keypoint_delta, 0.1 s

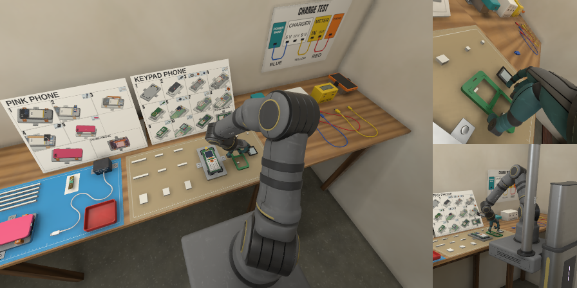R 93 667 476, 0 100 0, 94 0 35, 41, tips 13 3 98, 12 77 99, 6 36 62. Base. Camera 692, 0 78 62, 100 0 0

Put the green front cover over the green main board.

R500505500495500498504500500t500500500m500500500
